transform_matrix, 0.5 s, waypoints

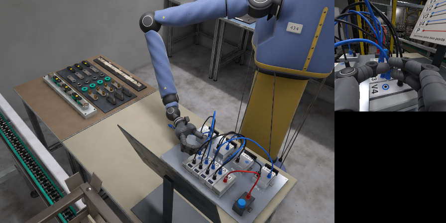R 657 -359 119, 70 71 -8, 72 -70 0, 0, tips 0 -13 160, 15 5 159, -15 11 161. Base. Camera 1529 -246 1087, -73 -23 -65, -31 95 2
matrix: 0.056 0.716 0.695 0.657 0.057 -0.698 0.714 -0.359 0.997 0.000 -0.080 0.119; gripper: 0.000; thumb: 0.000 -0.013 0.160; index: 0.015 0.005 0.159; middle: -0.015 0.011 0.161
base: 0.000 0.000 0.000

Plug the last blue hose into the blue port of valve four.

matrix: 0.034 0.701 0.713 0.654 0.032 -0.714 0.700 -0.350 0.999 -0.001 -0.047 0.114; thumb: 0.000 0.008 0.145; index: 0.015 -0.009 0.150; middle: -0.015 -0.009 0.150
